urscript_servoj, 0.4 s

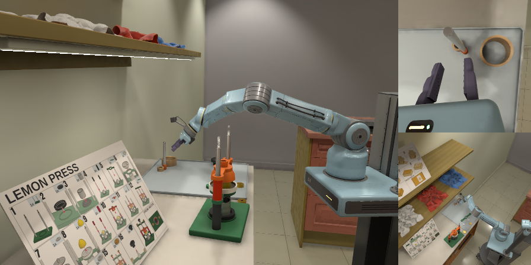R joints -7 67 -59 81 94 62 76, 757 -232 113, 71 1 -71, 0 -100 -1, 36. Torso joints 596. Base. Camera 733 1178 495, -6 -97 -22, -100 6 1
servoj([-0.1241, 1.1758, -1.0226, 1.4107, 1.6437, 1.0797, 1.3202])
rq_move(129)
set_torso([0.596])
set_base([0.000, 0.000, 0.0000])

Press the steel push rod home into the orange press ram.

servoj([-0.1173, 1.1926, -1.0166, 1.3891, 1.6531, 1.0704, 1.3292])
rq_move(164)
